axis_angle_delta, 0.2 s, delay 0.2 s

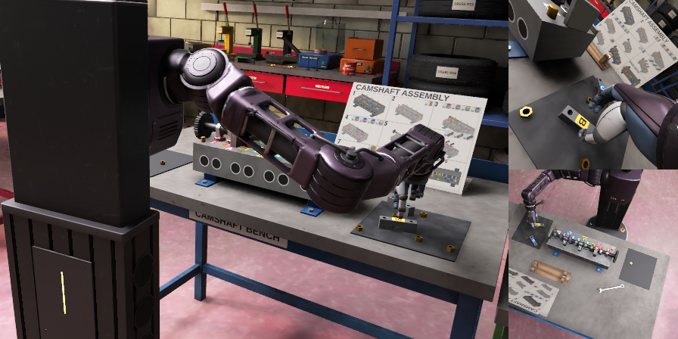R 315 -523 50, 0 0 -100, 99 14 0, 38, tips 13 14 104, 20 64 105, 5 65 105, -9 33 55, -18 33 50. Base. Camera -731 -566 445, 89 34 -31, 37 -93 5

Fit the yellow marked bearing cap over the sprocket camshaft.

position: -0.1 0.0 -2.1; gripper: 2.2; thumb: 0.0 0.8 0.0; index: 0.0 -0.9 0.0; middle: 0.0 -0.9 0.0; little: 0.0 0.0 0.0
base: 0.0 0.0 0.0
